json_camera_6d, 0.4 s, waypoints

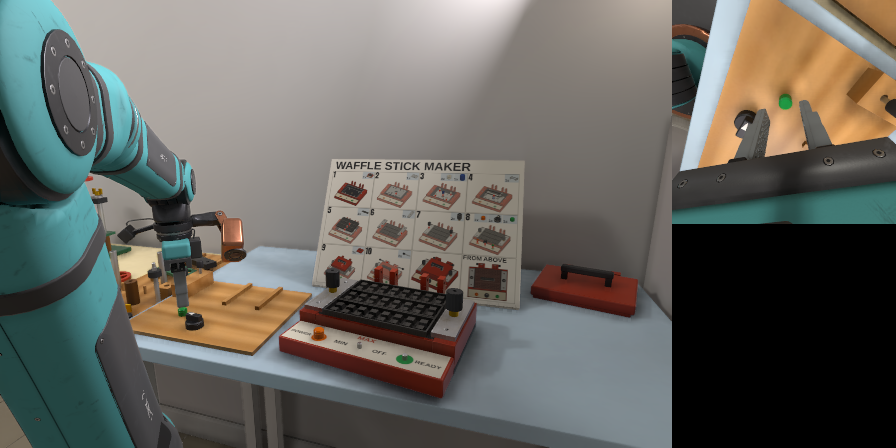R -302 142 821, 3 97 24, -37 -21 91, 37. Camera 368, -2 -97 -24
{"arm": {"position": [-0.302, 0.142, 0.821], "rotation": [-0.930, 0.110, -0.351, -0.368, -0.211, 0.906], "gripper": 0.037}}

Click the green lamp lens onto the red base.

{"arm": {"position": [-0.304, 0.166, 0.829], "rotation": [-0.930, 0.104, -0.352, -0.367, -0.216, 0.905], "gripper": 0.037}}
